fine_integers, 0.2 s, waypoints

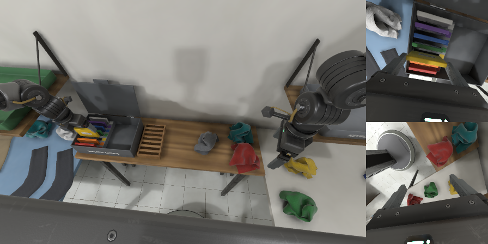R 380 -270 302, 0 0 -100, 94 -34 0, 110. L 491 530 133, 17 0 -98, 0 -100 0, 99. Base. Head 6 54. Camera 123 8 779, 58 6 -81, 10 -99 0
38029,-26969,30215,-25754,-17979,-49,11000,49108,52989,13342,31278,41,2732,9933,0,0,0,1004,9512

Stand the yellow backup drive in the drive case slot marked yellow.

38003,-26984,30214,-25754,-17979,-51,11000,49119,52999,11820,31280,71,2784,8800,0,1,0,1005,9510
